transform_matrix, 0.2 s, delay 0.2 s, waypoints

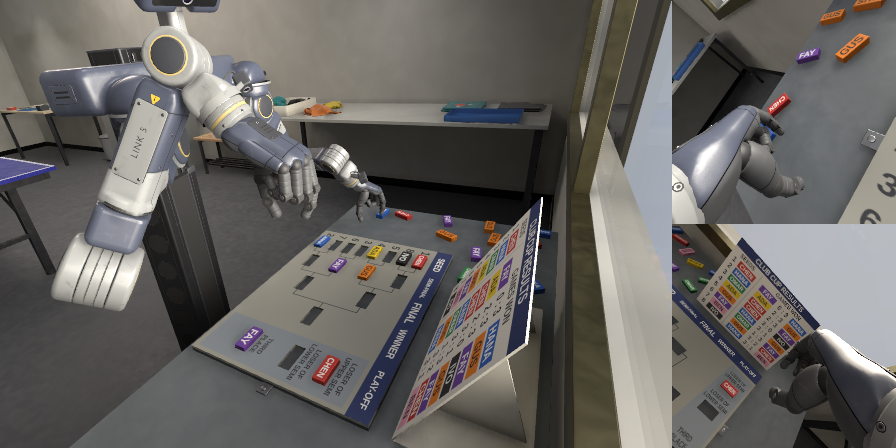R 400 -350 335, 0 0 -100, 100 -1 0, 17, tips 15 24 124, 15 69 125, 7 43 74, -10 40 66, -22 39 60. L 412 268 39, 0 0 -100, -70 -71 0, 45, tips 15 -5 124, 15 -88 125, 6 -43 74, -10 -40 66, -21 -39 59. Base. Camera 595 -801 546, -25 86 -44, 97 24 -7
right matrix: 0.007 1.000 -0.002 0.400 1.000 -0.007 0.004 -0.350 0.004 -0.002 -1.000 0.335; gripper: 0.017; thumb: 0.015 0.024 0.124; index: 0.015 0.069 0.125; middle: 0.007 0.043 0.074; ring: -0.010 0.040 0.066; little: -0.022 0.039 0.060
left matrix: 0.714 -0.700 0.001 0.412 -0.700 -0.714 -0.004 0.268 0.003 0.002 -1.000 0.039; gripper: 0.045; thumb: 0.015 -0.005 0.124; index: 0.015 -0.088 0.125; middle: 0.006 -0.043 0.074; ring: -0.010 -0.040 0.066; little: -0.021 -0.039 0.059
base: 0.000 0.000 0.000

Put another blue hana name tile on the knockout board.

right matrix: 0.020 1.000 0.001 0.400 1.000 -0.020 0.002 -0.351 0.002 0.001 -1.000 0.335; thumb: 0.015 0.025 0.124; index: 0.017 0.068 0.125; middle: 0.007 0.044 0.074; little: -0.021 0.040 0.059
left matrix: 0.853 -0.522 0.001 0.426 -0.522 -0.853 -0.003 0.325 0.002 0.002 -1.000 0.038
